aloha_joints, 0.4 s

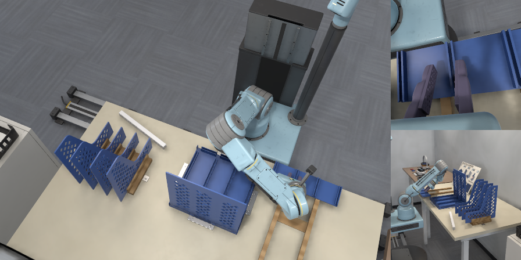R joints 11 50 64 113 -28 89 32, 305 249 53, -78 2 -62, 2 100 1, 26. Torso joints 323. Base. Camera 912 112 1252, -47 -21 -86, -40 92 -1
[0.190, 0.866, 1.112, 1.964, -0.488, 1.555, 0.554, 0.36, 0.323, 0.000, 0.000, 0.000]

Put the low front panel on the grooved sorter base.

[0.182, 0.888, 1.085, 1.979, -0.489, 1.515, 0.560, 0.36, 0.323, 0.000, 0.000, 0.000]
